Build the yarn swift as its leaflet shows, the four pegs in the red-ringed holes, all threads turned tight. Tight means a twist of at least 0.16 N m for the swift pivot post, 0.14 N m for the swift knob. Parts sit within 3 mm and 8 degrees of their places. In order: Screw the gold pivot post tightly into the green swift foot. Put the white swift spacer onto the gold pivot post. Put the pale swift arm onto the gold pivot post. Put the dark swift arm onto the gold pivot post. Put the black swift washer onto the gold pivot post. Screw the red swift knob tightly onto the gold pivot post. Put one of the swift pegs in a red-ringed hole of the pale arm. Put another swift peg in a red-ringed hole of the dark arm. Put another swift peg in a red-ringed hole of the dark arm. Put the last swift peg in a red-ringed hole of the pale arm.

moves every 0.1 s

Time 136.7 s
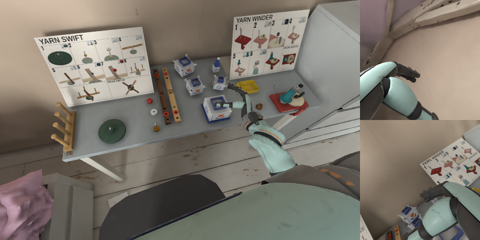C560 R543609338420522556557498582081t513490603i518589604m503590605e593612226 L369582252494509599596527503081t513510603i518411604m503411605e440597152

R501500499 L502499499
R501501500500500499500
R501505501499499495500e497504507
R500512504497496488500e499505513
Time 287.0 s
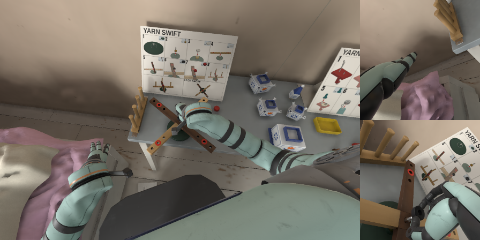C561 R506644333499600503465497594010t514523590i515554592m505537555e583616278 L441640284488599493548500413024t547413563i523380582m504374589e423621205

R504499500
hold
hold
hold
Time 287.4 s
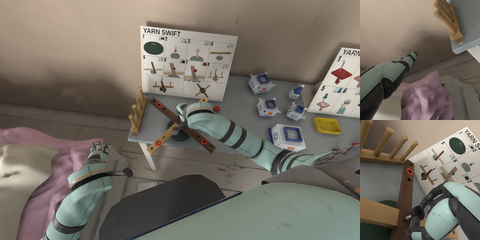C561 R507644334499600503465497594010t514523590i515554592m505537555e583616278 L441640284488599493548500413024t547413563i523380582m504374589e423621205

R501504499
R501508498
R501509498
R501508499
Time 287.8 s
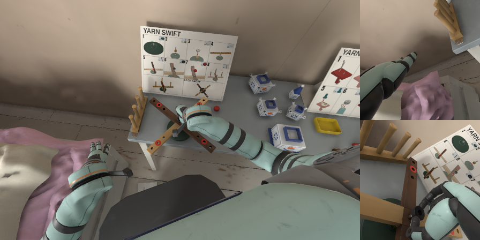C561 R507647333499600503465497594010t514523590i515554592m505537555e583616277 L441640284488599493548500413024t547413563i523380582m504374589e423621205

R501505500
hold
hold
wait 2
R501506499
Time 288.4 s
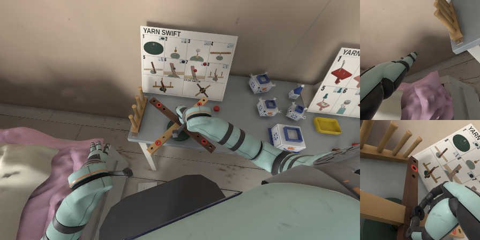C561 R507648333499600503465497594010t514523590i515554592m505537555e584616277 L441640284488599493548500413024t547413563i523380582m504374589e423621205

R501511499i501496498
R502508499t500501500i500499500
Rt500499500i500501500
Rt500498500i500501500
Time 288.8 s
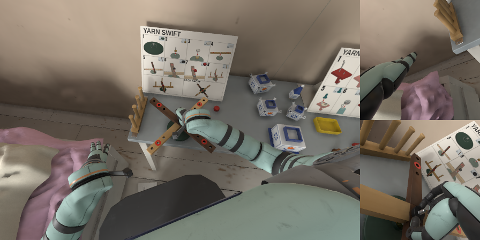C561 R507651333499600503465496594011t514523590i514555592m505537555e584616276 L441640284488599493548500413024t547413563i523380582m504374589e423621205

Rt500497500i500502500
Rt500497500i500502500
Rt499494501i499507500m500500501
Rt499493501i499508500m500499504
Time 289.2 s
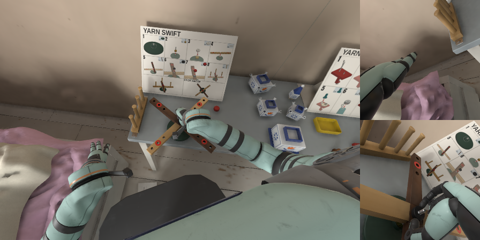C561 R507651333499600503465497594016t514519590i514558592m505537555e584616276 L441640284488599493548500413024t547413563i523380582m504374589e423621205

Rt499494500i499507499m500499506
Rt499496500i499503500m500500505
Ri500499500m500500504
hold
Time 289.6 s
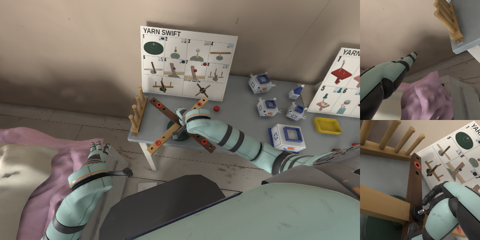C561 R507651333499600503465497594024t513514590i513564591m505537561e584616276 L441640284488599493548500413024t547413563i523380582m504374589e423621205

Rt501500500
Rt500501500i500499500
Rt500504500i500496499m500500498
R501498499m500500497
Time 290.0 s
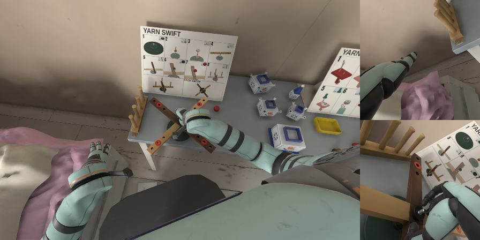C561 R507651333499600503465497594022t513514590i514562591m505536562e584616276 L441640284488599493548500413024t547413563i523380582m504374589e423621205

R501491499t501504500i501497499
R501482499t501500500i500502500m500500502
R502475499i499503501
R502476499i499503501e491500509
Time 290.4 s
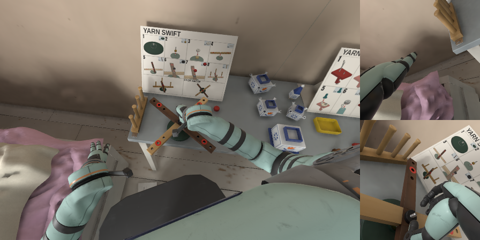C561 R507644333499600503465496594019t514517590i514561591m505536562e583617276 L441640284488599493548500413024t547413563i523380582m504374589e423621205

R501487499
hold
hold
R502494499
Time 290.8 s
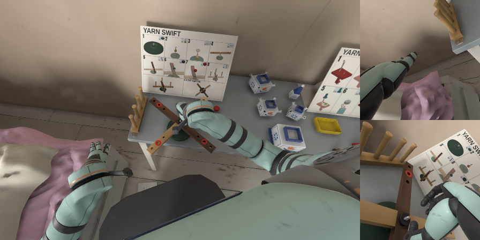C561 R507641333499600503465497594020t514517590i514562591m505537562e583616277 L441640284488599493548500413024t547413563i523380582m504374589e423621205

R502489499
R502489499
R501492499
R501495499
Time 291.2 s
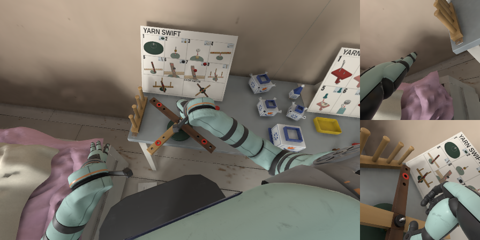C561 R507637333499600503465496594020t514517590i514562591m505537562e582616278 L441640284488599493548500413024t547413563i523380582m504374589e423621205

hold
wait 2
Rt500499501i500501502m500500501
Rt500496507i500506508m500501508
Rt500488513i501517513m499510528
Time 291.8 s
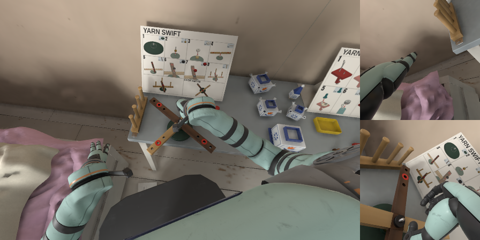C561 R507636333499600503465497594021t514516591i513563593m505536563e581617278 L441640284488599493548500413024t547413563i523380582m504374589e423621205

Rt501481512i503523509m498535539
Rt500480506i503516504m499546532
Rt500485501i503506501m500537514
Rt498492499
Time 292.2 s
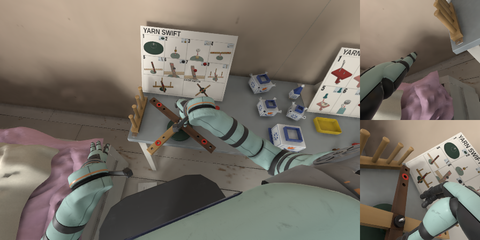C561 R507636333499600503465497594077t514493604i516587605m504578606e581617278 L441640284488599493548500413024t547413563i523380582m504374589e423621205

Ri501502499m500511499
Rt499498499i501502499
Rm500505500
Rt500499500
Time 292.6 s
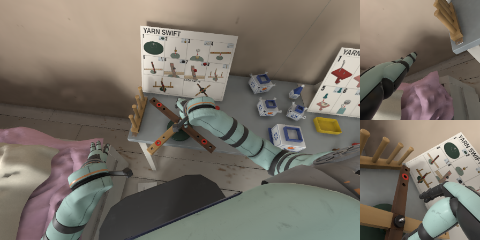C561 R507636333499600503465497594081t513490603i517586605m504588605e581617278 L441640284488599493548500413024t547413563i523380582m504374589e423621205

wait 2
R502499500500499500500t500503501i500501500 L503499499
R508499503500495500500t500511501i500496500m500494500 L513499499500504500500
R514500507500491500500t500511501i500490500m500488500 L526499500500508500500
R519500510499487500500t500511500i500490500m500488500 L538499500500511500500
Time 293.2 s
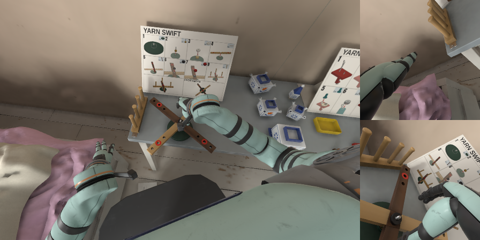C561 R510636334499600503458497591071t513498605i518580606m504584605e587614280 L446640284487599494543500410024t547413563i523380582m504374589e425622207

R523500513499484500500t500512500i500490499m500488500 L545499500500513500500e507503514
R525500514500483500500t500502500i500501500m500499500 L549500500500514500500e507502518
R524500514500483500500t500507500i500497500m500498500 L551500500500515500500e510502519
R524499513499483500500t500503500m500498500 L552501500500516499500e511502520
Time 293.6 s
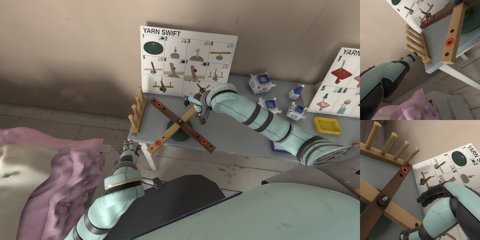C561 R519637340499600502436498577057t513506605i518574606m504576605e600603284 L467640285486599497523501403024t547413563i523380582m504374589e431624213

R525499513499483500500t500504500m500495500 L552503500500516499500e511501521
R525499514500483500500i500497500m500495500 L551507500500516499500e510500522
R524499514500483500500t500502500i500499500m500499500 L549512501499515499500e507498523
R524500514499483500500t500506500i500496500m500499500 L543519502499513499500e503497524
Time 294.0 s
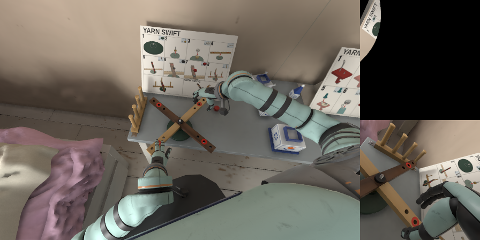C561 R530636346499600501418499557048t513510605i518570606m504571605e609592288 L489643285486599500499500400024t547413563i523380582m504374589e438624222

R525500514499483500500t500501500i500499500m500499500 L535524504500510499500e498496524
R525500513500483500500t500504500i500497500m500497500 L523527508500506499500
R524501513500483499500t500497500i500501500m500498500 L512526511500503499500
R524503514500483499500i500501500 L505523511
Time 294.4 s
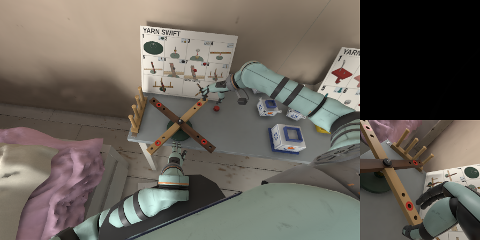C561 R540637353500600500406500534043t513513605i518568606m504569605e612585291 L500654288485599502489500401024t547413563i523380582m504374589e439623230

R524505514500483500500i500501500 L502519509500501499500
R523512513500483500500 L501510505
R521521511500484499500
R515529507500489499500
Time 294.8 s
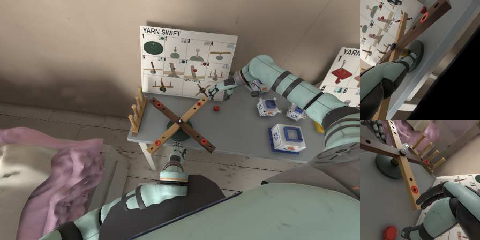C561 R549641358500600500401500512046t513510605i518569606m504569605e608586295 L500660291486599502488500401024t547413563i523380582m504374589e438622233

R509532504500494500500
R505529501500497500500
R502521500
R501511499
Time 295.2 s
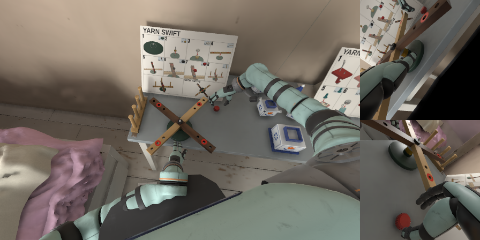C561 R552654360499600499400499503046t513510605i518569606m504569605e602592296 L500659291486599502488500401024t547413563i523380582m504374589e438622232

hold
hold
hold
R502509499 L502504507
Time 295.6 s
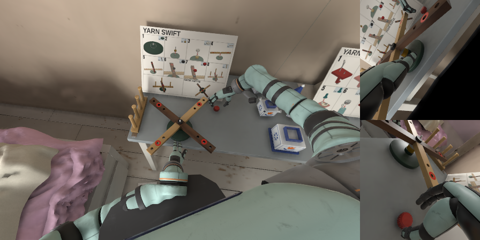C561 R552656360500600500400500503046t513510605i518569606m504569605e602592296 L500659291486599502488500401024t547413563i523380582m504374589e438622232

R502519499 L504508515
R501520500 L504508517e500494519
R501515500 L504507516e499494518
R501508499 L503505509e498496511
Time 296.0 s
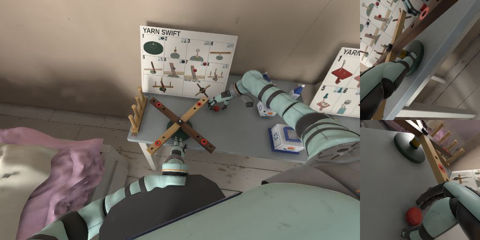C561 R552663360500600499400500503046t513510605i518569606m504569605e598596296 L501663297486599502488500401024t547413563i523380582m504374589e439620239

L501501502
hold
Rt500503500i500497500m500497500
R501500499t500505500i500495500m500495500
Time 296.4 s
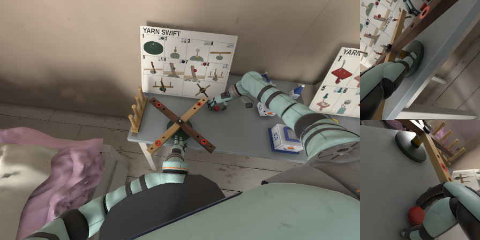C561 R552665360500600500400500503046t513510605i518569606m504569605e598596296 L501664299486599502488500401024t547413563i523380582m504374589e439620239

Rm500495500
Rt500505500i500495500m500495500
Rt500504500i500494500m500495500
Rt499504500i500494500m500495500
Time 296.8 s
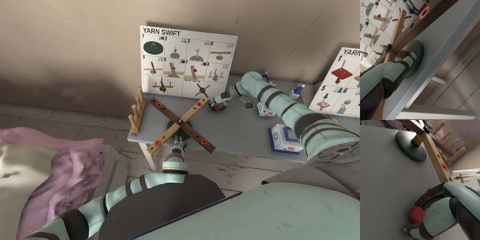C561 R552665360500600500400500503033t513516605i517561606m504561605e598596296 L501664299486599502488500401024t547413563i523380582m504374589e439620239

Rt499504500i500494500m500495500
Rt500504500i500494500m500495500
Rt500505500i500494500m500495500
Rt500502499i500498499m500499499
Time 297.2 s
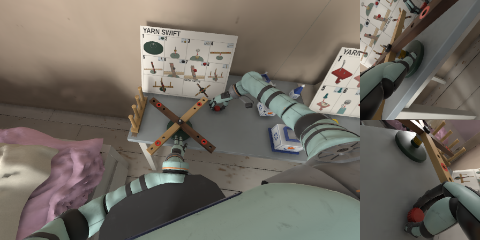C561 R552665360500600500400500503025t512518605i518556606m504556606e598596296 L501664299486599502488500401024t547413563i523380582m504374589e439620239

Rt501510498i500494498m500498499
Rt502518495i500490496m500496498
Rt502522494i499487496m500493498
Rt502520494
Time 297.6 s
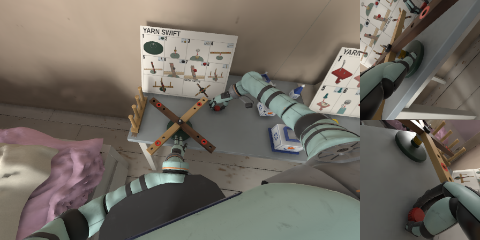C561 R552665360500600500400500503023t513521604i518555605m504556605e598596296 L501664299486599502488500401024t547413563i523380582m504374589e439620239

Rt502520494i499486496m500492497
hold
hold
R502488499 L502503502
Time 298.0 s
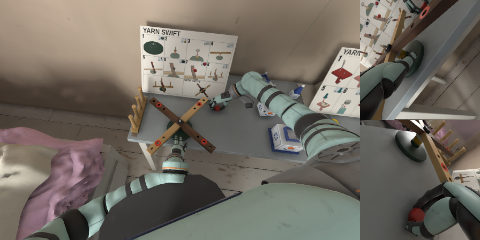C561 R552665360500600500400500503022t513521604i517554606m503556605e598596296 L501664299486599502488500401024t547413563i523380582m504374589e439620239

R503477497500498500500 L502507504
R504478491500493500500 L501508503
R502482484500487500500 L501508502
R490482477500484500500 L501508501m500498497
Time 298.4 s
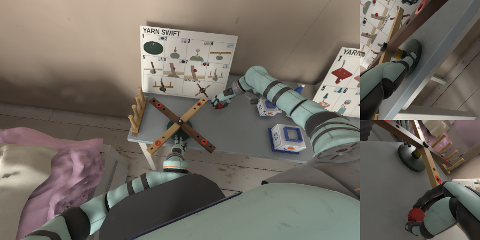C561 R553657357500600500400500496022t513520604i517554606m503556605e603592295 L502667300486599502488500401024t547413563i523380582m503373588e440619241

R475479473499482500500 L501509502
R467478472499481500500 Lm502499498
R465478472499481501500 L500506502
R465478472499481501500 Lm503500499
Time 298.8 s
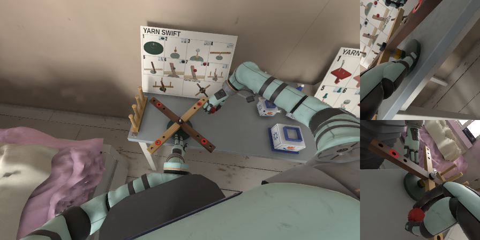C560 R540646345501600501406501465022t513521604i517554606m503556605e604589298 L502668302487599505488503401025t547413563i523380581m502371585e440619242

R465479471499481501500 Li499500500m503503502
R465484470499481501500 Lm503500498
R466490471499481500500 Lm504500498
R468492481499481500500 Lm504500498
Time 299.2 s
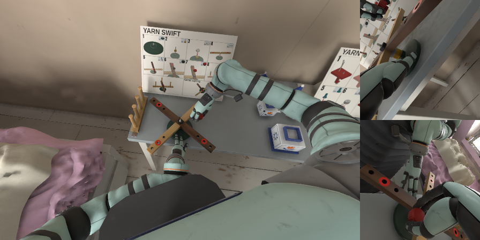C560 R524639332501600501420501440022t513521604i517554606m503556605e599589303 L502668302487599506488504401025t547413563i522379581m502371586e440619242

R468493493499481501500 Lm504500498
R469493504499482501500 Lm505501498
R472495509499483500500 Lm505503500
R481503507500488500500 Lm505500497
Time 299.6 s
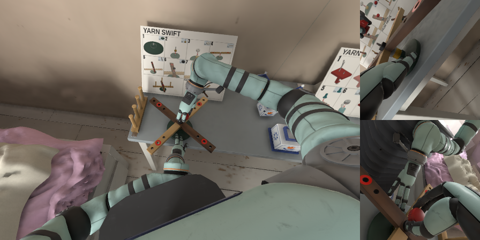C561 R510636332501600500440500420022t513521604i517554606m503556605e583589313 L502669301487599505488504401026t547413563i522379581m503370583e440619241

R491511504500494501500 Li500501500m504500498
R497509501 Lm504500500
R500503499501499500500 Li500501501
Li500501502m503501502
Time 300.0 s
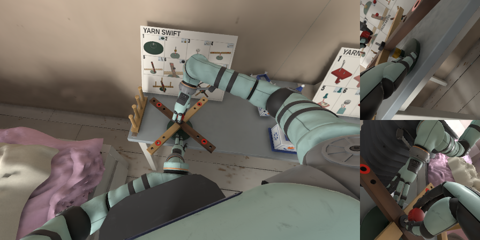C561 R507640333500600500445500416022t513521604i517554606m503556605e579590314 L502669301487599504488503401026t547413563i522379579m504369581e440619241

L501502500497500501500m503502503
R502499500 Lm503502504
R502500500 Li500502503
R502505500 Lm503502504
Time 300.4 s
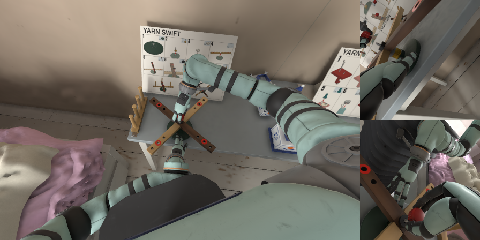C561 R507640333501600500445501416022t513521604i517554606m503556605e579590314 L502669301487599504488503401026t547413563i522379580m504369582e440619241

R502509499 Li500502503m503503504
R501510499 Lm503503504
R501510499 Li500503503m503503505
Li500504504m502504505
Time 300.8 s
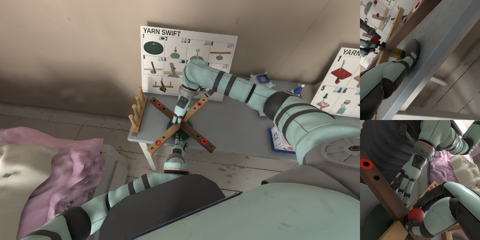C561 R507644332500600500445500416022t513520604i517554606m503556605e578592313 L502668301487599505488503401026t547413563i522379581m504369583e440619241

R502501500t501520494m501493498 Li500503503
Li500501501m502503503
Lm502504505
R502501500500502500500
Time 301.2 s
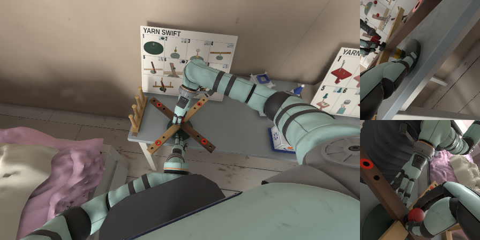C561 R507644332500600500445500417022t512520604i517554606m504556605e578592313 L502668301487599505488503401026t547413563i522379581m504369583e440619241

R501501500500511500500 Lm502505506
R501501500500523500500
R501501499500535500500 Li501502502
R500501499500543500500 Lm502506506
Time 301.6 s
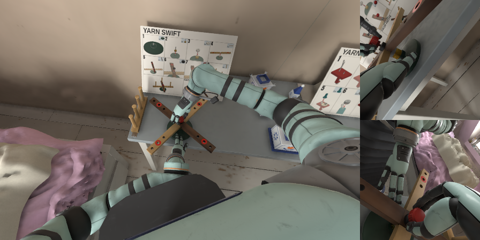C561 R507644332501600500421501439022t511521604i518554606m504556605e584594308 L502668302487599505488503401026t547413563i522379581m504369584e440619241

R500501500500546500500e520513477
R500501500501547501500 Lm502506507
R500501500501547501500
R500501500500547501500e502519475 Lm502507507
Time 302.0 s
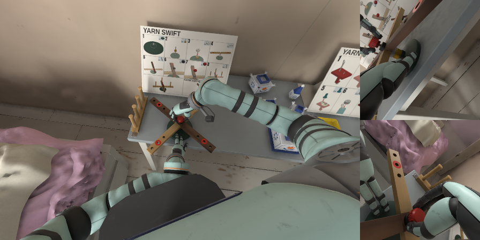C561 R506644332501600500401501514022t510520604i518554605m504556605e594599298 L502668302487599505488503401026t547413563i523380581m504370584e440619242

R500501501500547501500t505521494 L500504500m502507508
R500501501501547500500e482530470 Lm502507508
R500501501501547500500 Lm502508508
R501501501501546500500 Lm502507508
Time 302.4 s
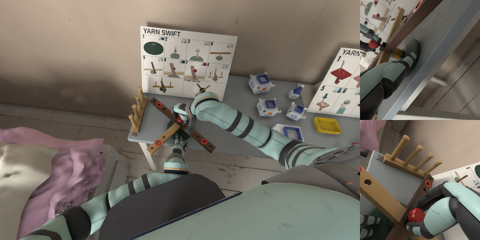C560 R505645333500600499428501569022t511520604i518554605m504556605e589611284 L502669302487599505488503401025t547413563i523380581m504370584e440619242

R501501501501539500500 Li500501501m502508508
R501501500500530500500t503516496i499490497m500494498
R501501500500517500500t501505499i500497499m500498499
Rt500499500i500501500m500501500 Li500501502m502509509
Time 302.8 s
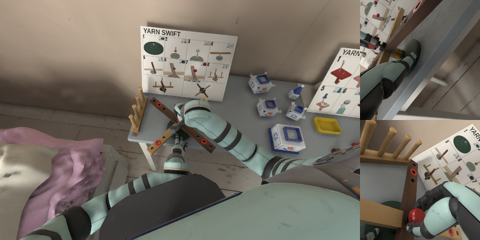C560 R505645333500600499465501594023t511520604i517554606m504556605e577619274 L502669302487599505488503401025t547413563i523380581m504370584e440619242

Rt501499500i500501500m500501500
Rt501499500i500502500m500502500
Rt501498500i500502500m500502500 Li500502502m502509509
Rt500495500i500507500m500506500 Li500503503
Rt501494500i500509500m500506500 Li500503502
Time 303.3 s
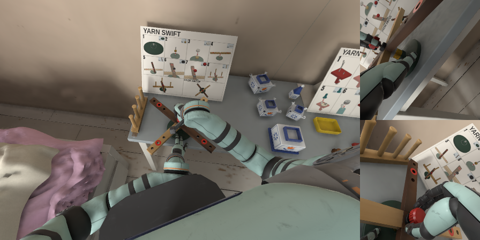C560 R505645333500600499465501594030t512517604i518558606m504560606e577619274 L502668302487599505488504401025t547413563i522380582m504371585e440619242

Rt501497500i500506500 Li500501500m502509509
hold
R502499499500495500500m499500500 Li500501501m502509510
R502499499500484500500
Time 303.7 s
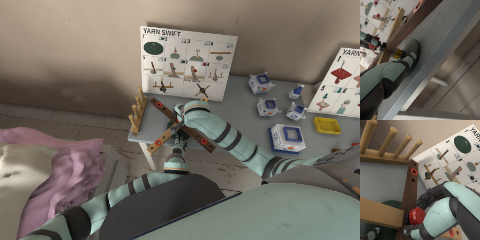C560 R505645333500600499462501593039t512513604i518564606m504565606e578619274 L502668302487599505488504401025t547413563i522380581m504370585e440619242

R503499500500476500500 Lm502510510
R503500500500474501500
R503500500500474501500 Li500502502
R503499500500473501500
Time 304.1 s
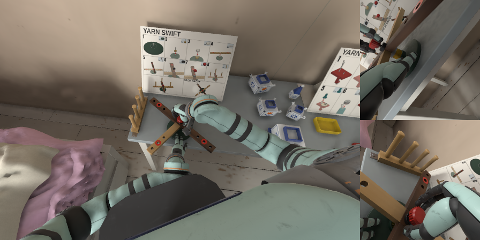C561 R506645333500600500431500572038t512514604i518564606m503564605e588612282 L502668302487599505488504401025t547413563i522380582m504371585e440619242

R502499500500468500500
R503500500499458500500 Li500501502
R504500501499449501500e503469540 Lm502510510
R504498502499447501500e490476537
